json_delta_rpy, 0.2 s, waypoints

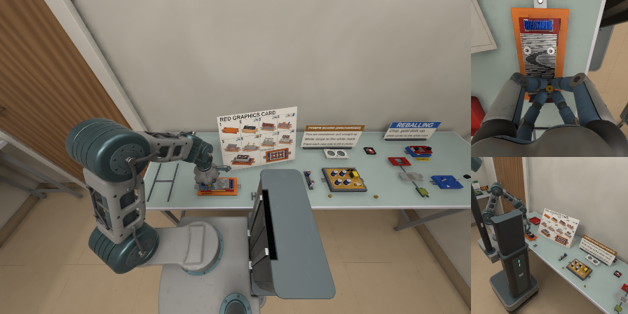R 67 -277 61, 0 0 -100, 69 73 0, 19, tips 0 -19 157, 19 0 157, 0 19 157, -19 0 157. Base. Head -90 52. Camera -60 88 746, 0 -62 -79, -100 0 0

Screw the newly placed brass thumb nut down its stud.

{"arm": {"position": {"x": 0.0, "y": -0.1, "z": -0.2}, "rotation": {"roll": 0.0, "pitch": 0.0, "yaw": -0.7}, "grip": 0.07, "thumb": {"thumb_x": 0.0, "thumb_y": 2.3, "thumb_z": 0.5}, "index": {"index_x": -2.7, "index_y": 0.0, "index_z": 0.0}, "middle": {"middle_x": 0.0, "middle_y": -2.7, "middle_z": 0.0}, "ring": {"ring_x": 2.7, "ring_y": 0.0, "ring_z": 0.0}}, "base": {"forward": 0.2, "left": 0.0, "turn_left": 0.0}}
